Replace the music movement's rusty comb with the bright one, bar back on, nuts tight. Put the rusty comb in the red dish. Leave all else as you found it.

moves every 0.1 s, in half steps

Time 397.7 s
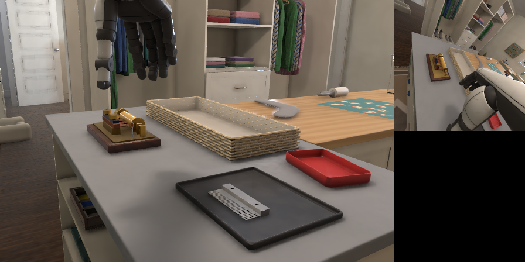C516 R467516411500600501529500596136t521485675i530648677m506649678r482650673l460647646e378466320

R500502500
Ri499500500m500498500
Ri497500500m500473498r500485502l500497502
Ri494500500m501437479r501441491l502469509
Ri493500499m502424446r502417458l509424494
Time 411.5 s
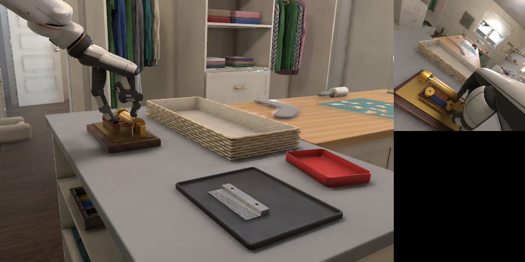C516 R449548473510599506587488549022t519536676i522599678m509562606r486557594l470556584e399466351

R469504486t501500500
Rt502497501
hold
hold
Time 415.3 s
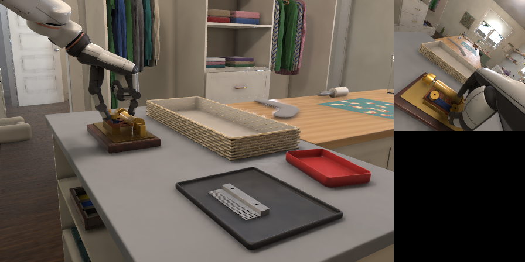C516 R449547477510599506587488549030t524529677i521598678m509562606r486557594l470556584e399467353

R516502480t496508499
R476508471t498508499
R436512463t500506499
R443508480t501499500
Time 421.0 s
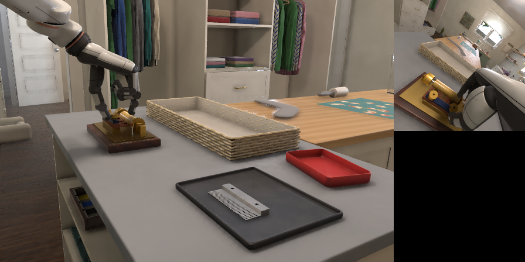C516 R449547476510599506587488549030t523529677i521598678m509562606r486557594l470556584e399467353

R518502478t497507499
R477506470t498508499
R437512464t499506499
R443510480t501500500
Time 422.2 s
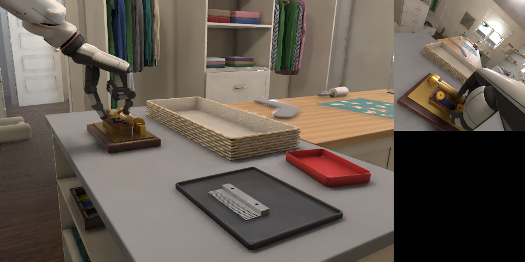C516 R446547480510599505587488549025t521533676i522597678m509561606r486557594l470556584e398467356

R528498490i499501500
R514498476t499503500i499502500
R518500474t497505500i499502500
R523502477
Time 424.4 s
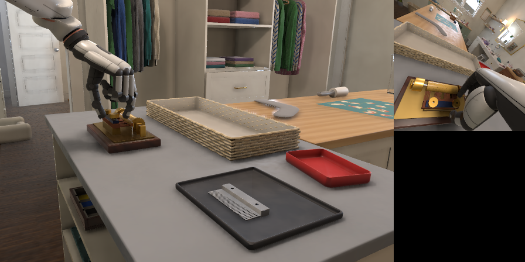C516 R444548475500600501600500499025t521534676i521599678m509562606r486557594l470556584e399472369

R501502498498550499500
R501502498498552499500
R501504498497552501500
R501504498499546502500
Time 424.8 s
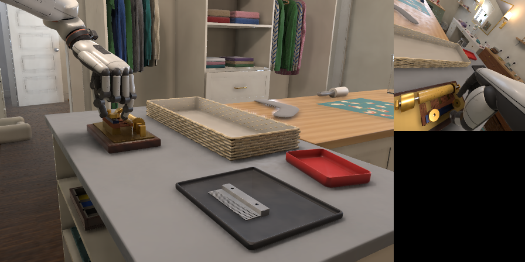C516 R444548476500600500592500461025t521534676i521599678m509562606r486557594l470556584e400479381

R502502497500530500500
R502502497
hold
Rt500503500i500498500
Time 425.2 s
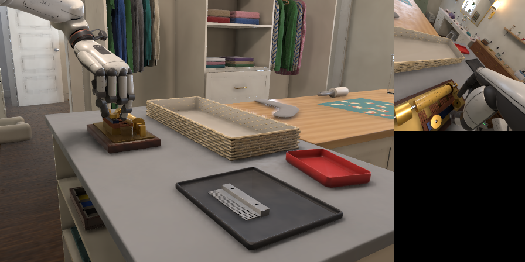C516 R444548476500600500586500449025t521534676i521599678m509562606r486557594l470556584e401483386

Rt500508500i500492500
Rt500512500i500489500
Rt500511500i500488500
Rt500502499i500497499m500500499r499500499
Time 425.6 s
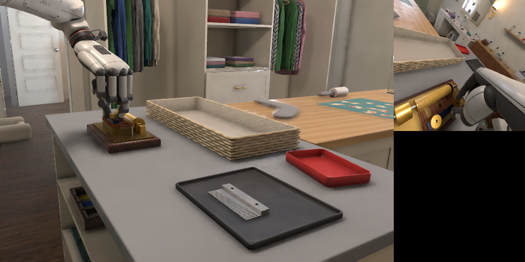C516 R444548476500600500586500449009t521544677i522587678m509561606r486557594l470556584e401483386

Rt501505498i501496498m500500497r499501497l500500498
Rt501510497i501492497m500499495r500500496l500500496
Rt501512497i501490497m500500495r500500496
Rt501513497i501490497m500500495r500500496l501501496
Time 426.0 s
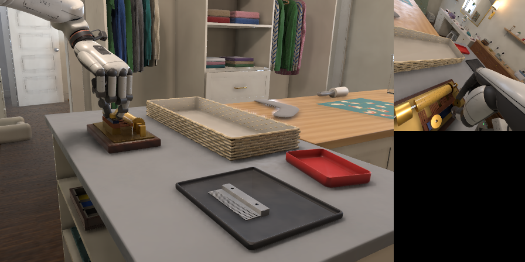C516 R444548476500600500586500449007t521545676i522585677m509562600r486557590l470556581e401483386

Rm500500495r500500496l501501496
Rt501513496m500500496r500501496
R502500497500494500500m500500496r500501496l500501497
R502500497500484500500m500500496r500501496l500501497
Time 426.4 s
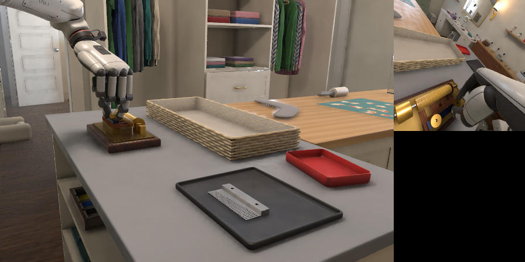C516 R444548476500600500588500452007t521545676i522585677m509562595r486558584l470558576e401482385

R502500497500470500500
R502500497500456500500t501513497m500500496r499501497l500501497
R501500496502450501500
R501500496502448501500m500501497r500502498l500501498
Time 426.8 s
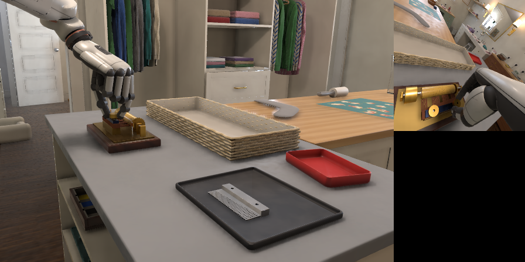C516 R444548476500600499598500482006t522546676i522585677m509562591r486558581l469559573e400476376

R499500497502448501500
R499500497503450499500i502490497m500502499r500502499
R501500496503450499500
R501500496503448499500
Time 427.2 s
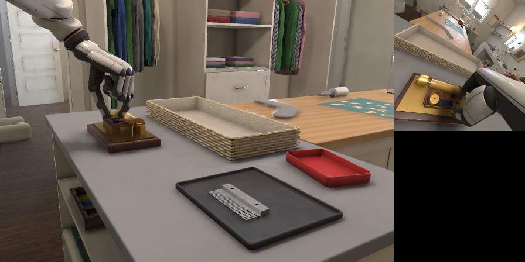C516 R445548476500600499598500520007t522546676i523585677m509564589r486560580l469559572e399470365

R501500496502448501500
R501500496502450501500
R501500496503450499500
R501500496503448499500
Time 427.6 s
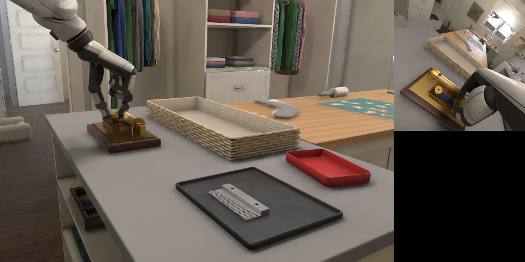C516 R445548476500600499583500556007t522547676i523586677m509564589r486560580l469559572e399467355

R501500496502448501500
R501500496502450501500
R501502496502450501500
R501502496502450501500
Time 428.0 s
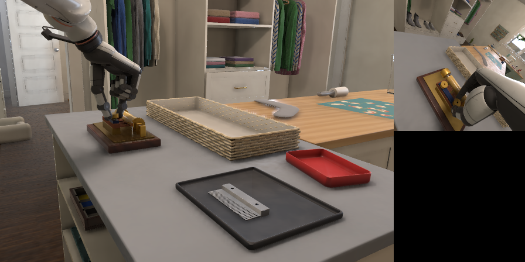C516 R444548476501600499560500580007t522547676i523586677m509564589r486560580l469559572e400466349

R501500496502452501500
R502500494501452503500
R503502495501452503500
R502502497502452501500t499510497i501487496r499501499
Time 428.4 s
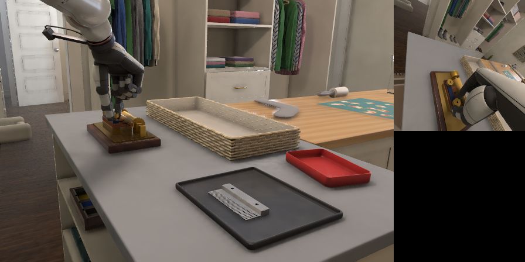C516 R444548476501600499523501597007t523547676i523587677m509564589r486560580l469559572e402466349

R502502497502450501500
R503502495501450503500
R503502495501450503500
R502502497501450503500
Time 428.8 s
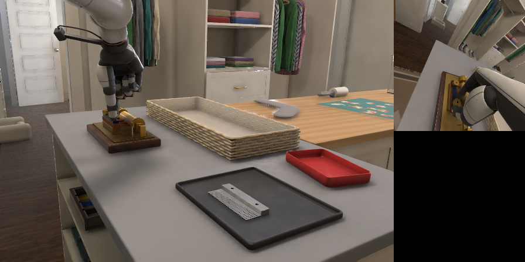C516 R444548476501600500485500599007t522548676i522587677m509564589r485561579l469559572e406467353

R502502497501448503500
R503502495499450502500
R503502495499450502500
R502502497499448502500
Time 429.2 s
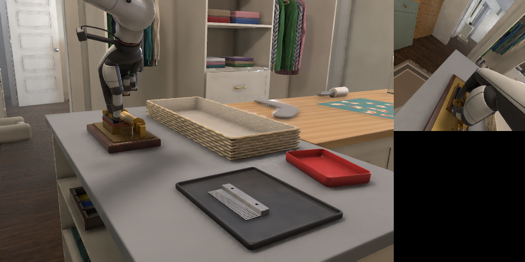C516 R444548476501600501449500586006t521548676i522587677m509564589r485561579l469559572e412471361

R502502497499448502500
R503502495499452502500
R503502495499468502500
R502502497499488502500
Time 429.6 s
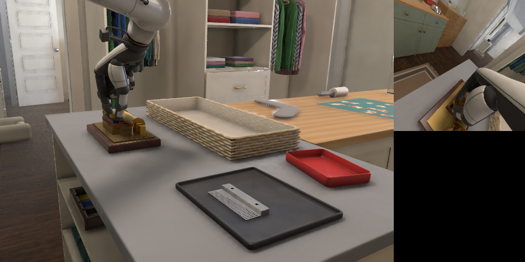C516 R444548476500600501426500568006t521548676i522587677m509564589r485561579l469559572e418476369

hold
hold
R502502497497492501500
R502502497498484499500
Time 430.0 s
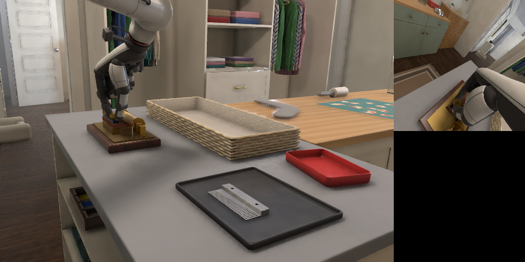C516 R444547476500600500425500566006t520548676i522587677m509564589r485561579l469559572e419477371

R501500498500484500500
R501498496500484500500
R501498496500488500500
R501496498500490500500
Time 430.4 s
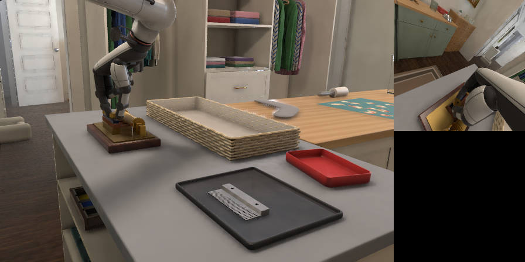C516 R444547476500600501417500556006t520548676i522587677m509564589r485561579l469559572e421479373

hold
hold
hold
R502484494498504499500
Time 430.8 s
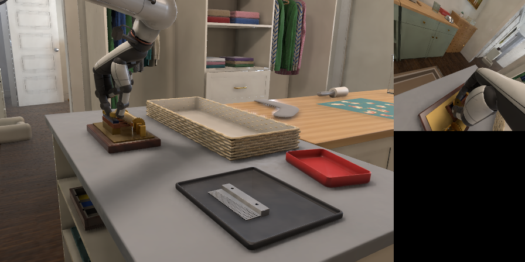C516 R444547476500600500416500555006t520548676i522587677m509564589r485561579l469559572e421479374

R504470491498508499500
R511474481500518500500
R519490472500526500500
R524496465502532501500
